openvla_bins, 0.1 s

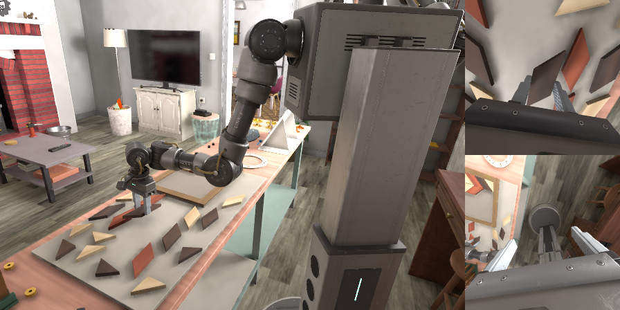R 349 -319 1002, -4 93 38, 100 0 9, 110. L -321 191 976, -4 93 38, -82 -24 51, 43. Base. Camera 621, 4 -93 -38

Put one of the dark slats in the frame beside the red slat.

128 128 128 128 128 128 255 140 121 145 128 136 130 86 128 128 128
